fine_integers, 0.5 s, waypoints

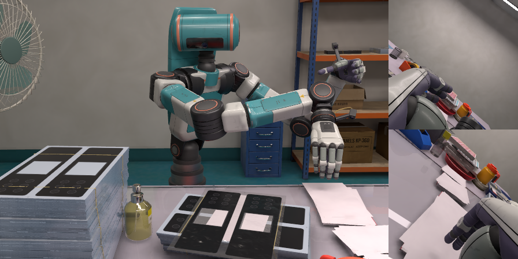R 746 -181 49, 10 -12 -99, 62 -77 16, 49, tips 16 -4 122, 21 60 122, 4 60 123, -13 61 120, -28 63 108. L 623 55 286, -10 -99 -8, -98 11 -19, 93, tips 15 10 122, 21 -103 119, 4 -105 123, -13 -106 119, -28 -102 98. Camera 1202 -1117 428, -69 67 -25, 70 72 -1
74633,-18127,4898,28205,10013,864,4902,1558,-387,12217,2116,6016,12231,409,6014,12264,-1281,6082,11986,-2781,6318,10810,62327,5455,28588,10824,-14495,12332,9310,1498,968,12203,2127,-10339,11906,397,-10491,12290,-1256,-10562,11937,-2835,-10150,9842

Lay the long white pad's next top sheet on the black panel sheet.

71767,-15342,2398,25135,8930,2287,4900,1553,-374,12219,2064,5971,12211,406,5991,12331,-1281,6057,11978,-2782,6360,10807,62231,5418,28578,10812,-14504,12331,9310,1497,968,12203,2128,-10338,11906,396,-10490,12291,-1258,-10562,11937,-2836,-10150,9842
